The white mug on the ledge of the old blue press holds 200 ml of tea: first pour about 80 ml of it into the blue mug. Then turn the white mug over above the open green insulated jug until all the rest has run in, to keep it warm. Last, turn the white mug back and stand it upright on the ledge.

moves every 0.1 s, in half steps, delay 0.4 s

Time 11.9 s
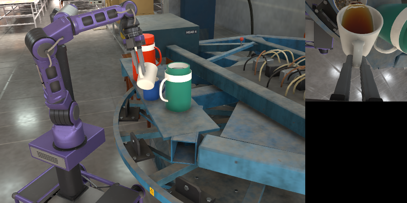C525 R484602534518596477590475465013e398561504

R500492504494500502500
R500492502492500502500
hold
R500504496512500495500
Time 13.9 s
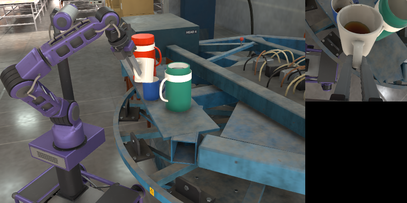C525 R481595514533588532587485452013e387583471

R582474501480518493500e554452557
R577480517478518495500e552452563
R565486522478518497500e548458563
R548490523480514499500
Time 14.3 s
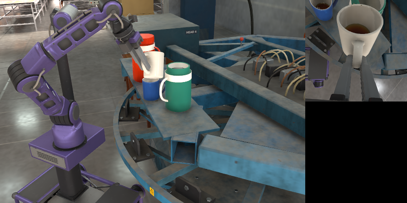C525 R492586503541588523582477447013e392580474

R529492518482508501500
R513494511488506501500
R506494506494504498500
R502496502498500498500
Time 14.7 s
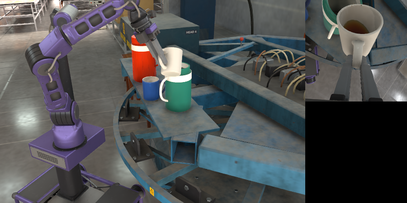C525 R507583506543590503574467442013e403570486

hold
hold
hold
hold
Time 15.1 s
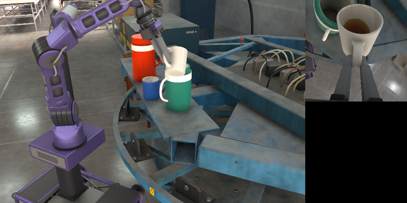C525 R510582508543590494572462442013e407566493

hold
hold
hold
hold
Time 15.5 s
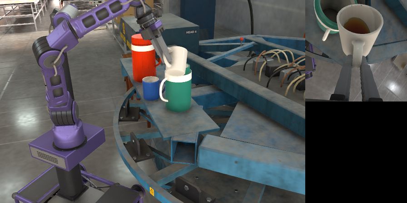C525 R510582508542590495572462442013e407566493

hold
hold
hold
hold
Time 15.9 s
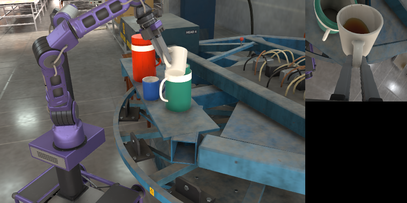C525 R510582508542590495572462442013e407566493

hold
hold
hold
hold
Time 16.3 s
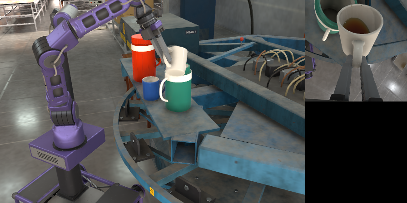C525 R510582508542590495572462442013e407566493

hold
hold
hold
hold
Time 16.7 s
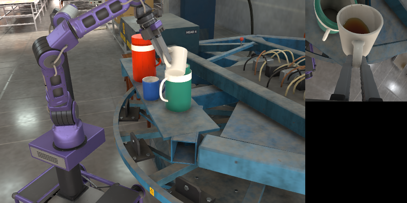C525 R510582508542590495572462442013e407566493

hold
hold
hold
hold
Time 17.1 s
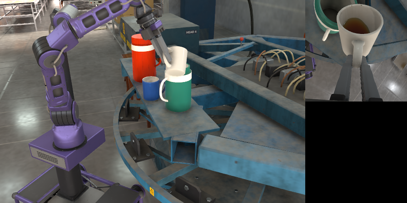C525 R510582508542590495572462442013e407566493

hold
hold
hold
hold
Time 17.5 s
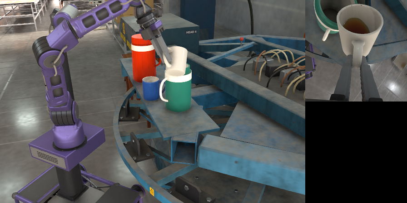C525 R510582508542590495572462442013e407566493

hold
hold
hold
hold
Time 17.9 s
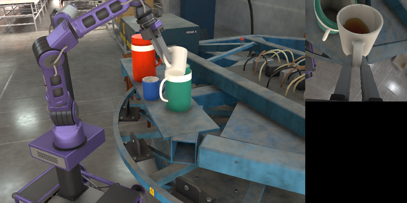C525 R510582508542590495572462442013e407566493

hold
hold
hold
hold
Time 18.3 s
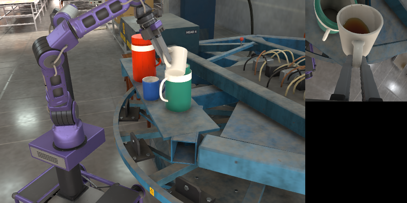C525 R510582508542590495572462442013e407566493

hold
hold
hold
hold
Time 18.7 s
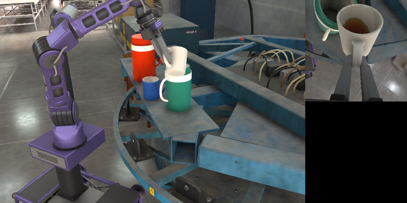C525 R510582508542590495572462442013e407566493

hold
hold
hold
hold
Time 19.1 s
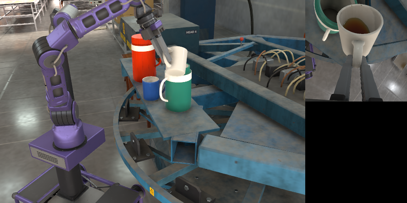C525 R510582508542590495572462442013e407566493

hold
hold
hold
hold
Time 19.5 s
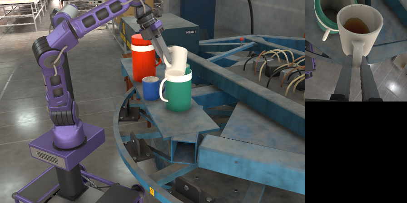C525 R510582508542590495572462442013e407566493

hold
hold
hold
hold
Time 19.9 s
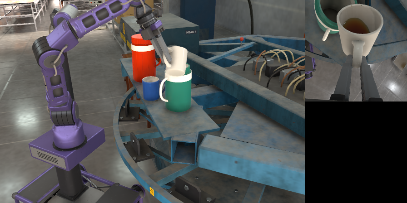C525 R510582508542590495572462442013e407566493

hold
hold
hold
hold
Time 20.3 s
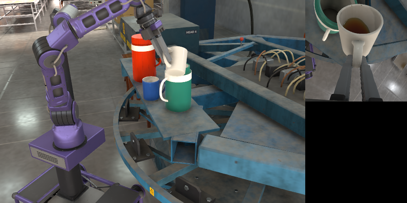C525 R510582508542590495572462442013e407566493

hold
hold
hold
hold
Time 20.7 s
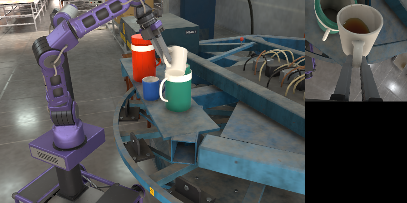C525 R510582508542590495572462442013e407566493

hold
hold
hold
hold
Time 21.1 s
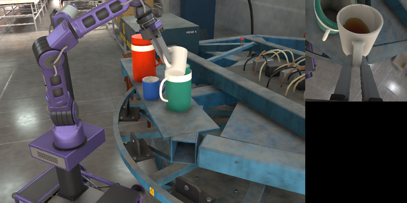C525 R510582508542590495572462442013e407566493

hold
hold
hold
hold
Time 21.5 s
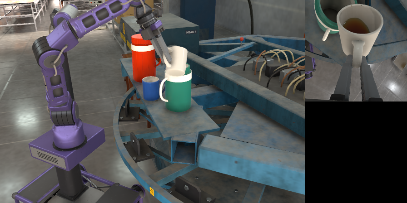C525 R510582508542590495572462442013e407566493

hold
hold
hold
hold
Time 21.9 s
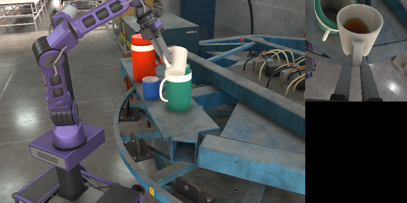C525 R510582508542590495572462442013e407566493

hold
hold
hold
hold
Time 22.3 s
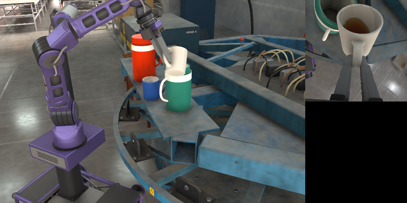C525 R510582508542590495572462442013e407566493

hold
R500496500496500498500
R500496500490500499500
R502492502482498501500
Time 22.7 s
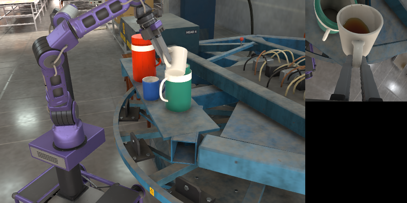C525 R510582508542590495572462442013e407566493

R502488502476498501500
R504484506470496500500
R504482506466496500500e504484540
R506482508464494500500e504484540
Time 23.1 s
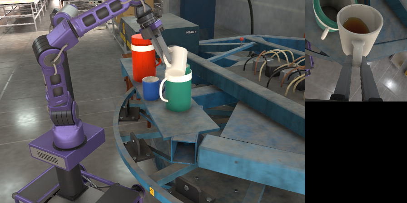C525 R510582508542590490573459445013e407566495

R507484510464494498500e498484540
R507484512464494496500e494486540
R507484514464494496500e494488538
R505482514464492498500
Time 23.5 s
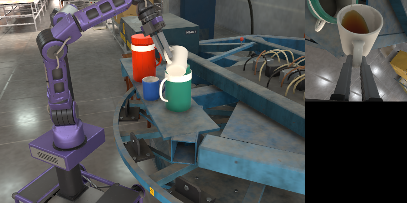C525 R511579509541586470575449457013e408562503

R505480514464492496500
R507480516466492494500
R505482518466492494500
R503482520466492494500
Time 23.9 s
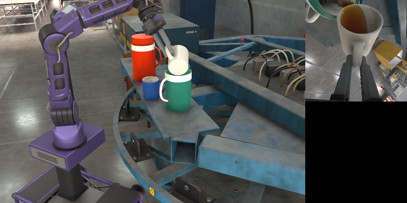C525 R512576511544574449576439477013e407559512

R503482522464492494500
R503482520464492494500
R503484520466492494500
R501486522466490494500
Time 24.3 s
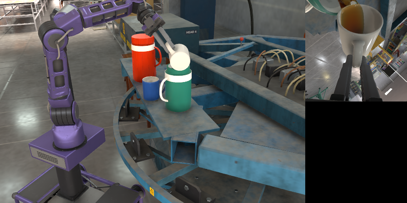C525 R514573514550557435574433498013e405558518

R499488524465490492500
R499490522465490492500
R499492522465490492500
R499494524465490492500
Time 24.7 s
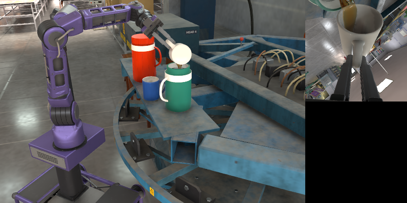C525 R514569519556536425571432521013e404557521

R497496524465490490500
R497498524465488490500
R497498524465488490500e505502486
R495500522467490490500e507502488
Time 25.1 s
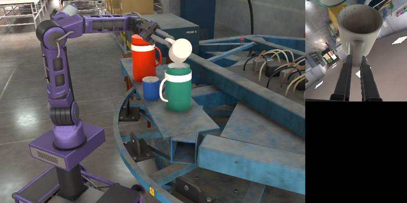C525 R514568524563513424565437543013e403557520

R495502522467488490500e502500496
R493502522465488490500e496500500
R493504522467488490500
R495508520469490490500
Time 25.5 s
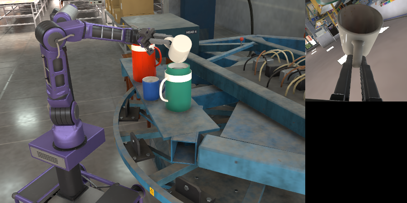C525 R514567529570489429556446563013e403557518

R495508518473490492500
R495504512480492493500
R496502506488496495500
hold
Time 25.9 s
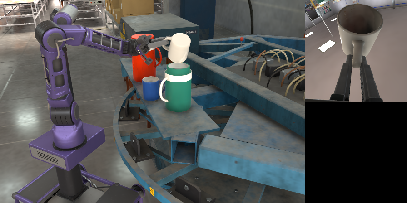C525 R513569534574468441546460580013e403557518

hold
hold
hold
hold
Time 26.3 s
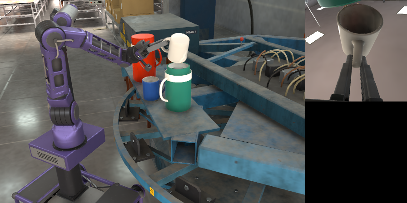C525 R512570536575458450541469586013e402557519

hold
hold
hold
hold
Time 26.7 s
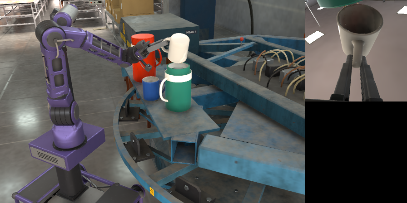C525 R512570536575458449541469586013e403557519

hold
hold
hold
hold
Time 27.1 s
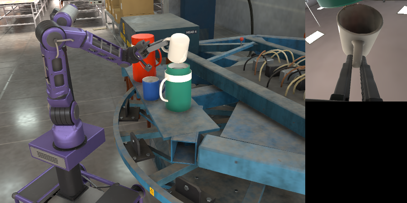C525 R512570536575458449541469586013e403557519

hold
hold
hold
hold
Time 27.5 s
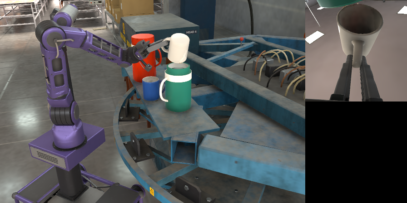C525 R512570536575458449541469586013e403557519

hold
hold
hold
hold
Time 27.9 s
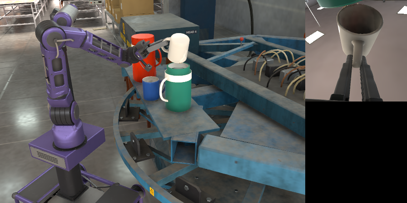C525 R512570536575458449541469586013e403557519

hold
hold
hold
hold
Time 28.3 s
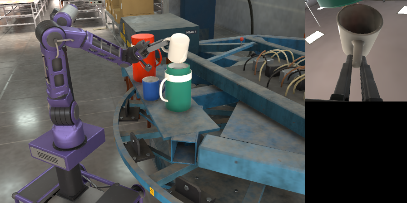C525 R512570536575458449541469586013e403557519

hold
hold
hold
hold
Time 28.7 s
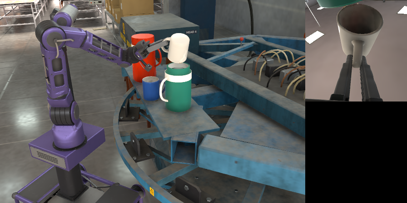C525 R512570536575458449541469586013e403557519

hold
hold
hold
hold
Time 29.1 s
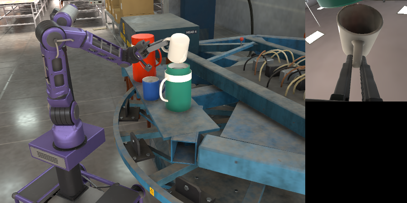C525 R512570536575458449541469586013e403557519

hold
hold
hold
hold
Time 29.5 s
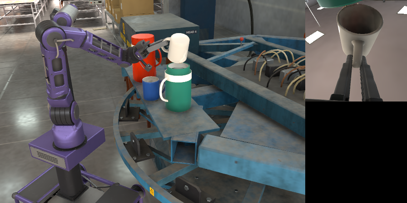C525 R512570536575458449541469586013e403557519

hold
hold
hold
hold
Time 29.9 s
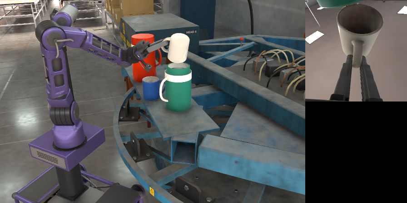C525 R512570536575458449541469586013e403557519

hold
R500496500502500500500
R500496498506500500500
R500496496512502501500
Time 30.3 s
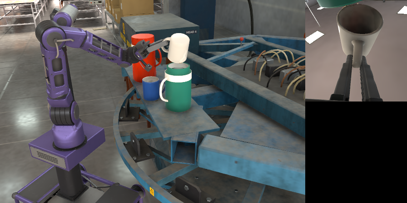C525 R512570536575458449541469586013e403557519

R502494496516502503500
R506492494524502505500e512508471
R507492488530502506500e514508467
R511494483535504508500
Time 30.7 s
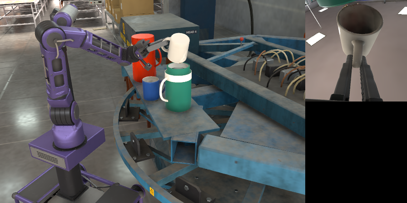C525 R512570536575460448541467585013e403557518

R509492481534506506500
R511492481534506506500
R513494477536504506500
R512496475536504506500
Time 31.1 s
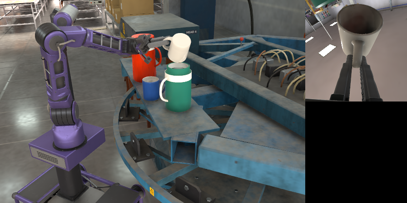C525 R513569534576476440545453576013e405558513

R512498473536506504500
R512498473536506504500
R512500471536506504500
R512502469536506504500
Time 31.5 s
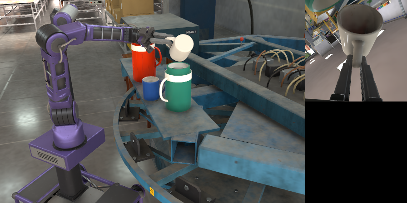C525 R516568529574498433551437559013e406559510

R510506469536506504500
R508508469536506504500e503504490
R508508469538506502500e500504492
R506508468538506502500
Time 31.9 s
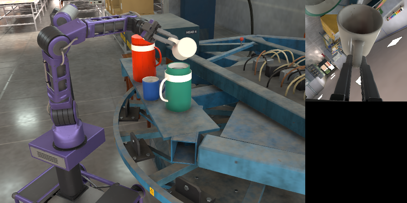C525 R518568523571520432557426537013e409561507

R506512468536506502500
R506514468536506502500
R504516470538506502500
R502520468538506502500
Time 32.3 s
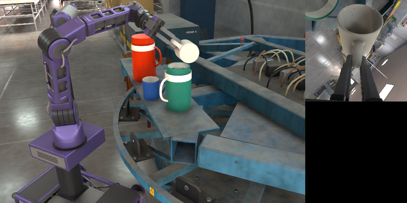C525 R520570517566541438560421512013e410562504

R500522468538506500500
R498524470538506500500
R498526468538506500500
R496528472538504500500
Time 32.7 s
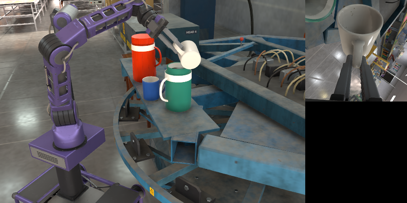C525 R521573510563559450563423487013e412565497

R494530472538504500500e499536446
R492534474538504500500
R492538474538504500500
R487540477540502498500
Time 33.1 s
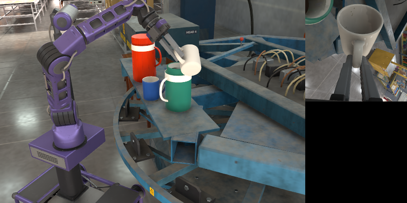C525 R521579503560572466562431464013e413570488

R485542479540502498500
R485548481538502498500
R485550485538502500500e463542458
R479554487538500500500e448532467
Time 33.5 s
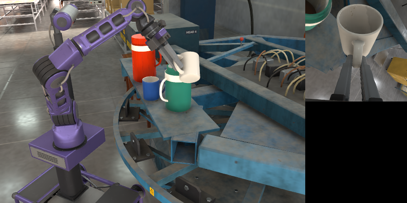C525 R520587498559579486562444444013e412578477

R477558491538500498500e442530472
R476566495538498498500e444542467
R474570500538496498500e448550467
R472578504536496500500
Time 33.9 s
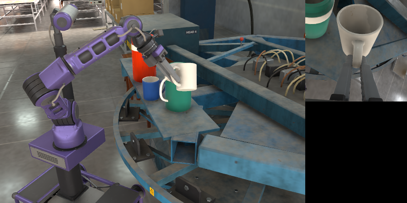C525 R517596494560580506561460431013e406589466

R470582508534496500500
R475580514528494500500
R479574515522494499500e478568471
R485558515514496499500e487556479
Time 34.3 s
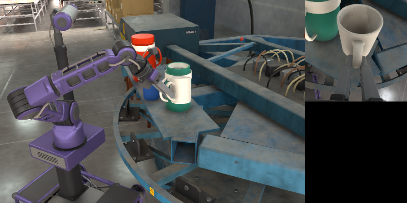C525 R511612493560574531562482423013e394597459

R491544509508496500500
R494528504
R498518502
hold
